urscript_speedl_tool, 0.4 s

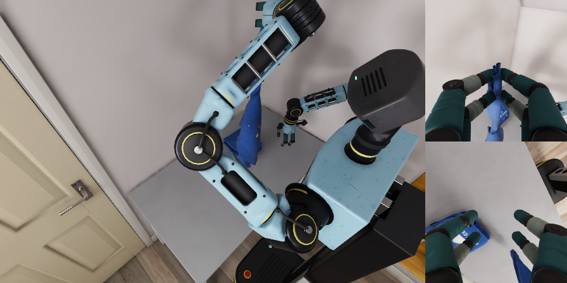R 364 936 804, 0 100 0, 14 0 -99, 49, tips 19 -33 131, 19 33 131, -19 32 131, -19 -32 131. L 151 254 658, -3 35 94, 100 0 3, 0, tips 20 9 130, 19 -7 128, -19 -6 128, -19 10 131. Base. Camera 1146, -1 76 65, 100 2 0

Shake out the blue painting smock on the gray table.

speedl(in_tool([-0.017, 0.016, 0.003, 0.00, 0.00, -0.12]), a=5) # right
rq_move(140) # right
set_thumb([0.000, 0.000, 0.000]) # right
set_index([0.000, 0.000, 0.000]) # right
set_middle([0.000, 0.000, 0.000]) # right
set_ring([0.000, 0.000, 0.000]) # right
speedl(in_tool([-0.028, 0.033, -0.032, -0.28, -0.09, 0.11]), a=5) # left
rq_move(255) # left
set_thumb([0.000, 0.000, 0.000]) # left
set_index([0.000, 0.000, 0.000]) # left
set_middle([0.000, 0.000, 0.000]) # left
set_ring([0.000, 0.000, 0.000]) # left
set_base([0.000, 0.000, 0.000])
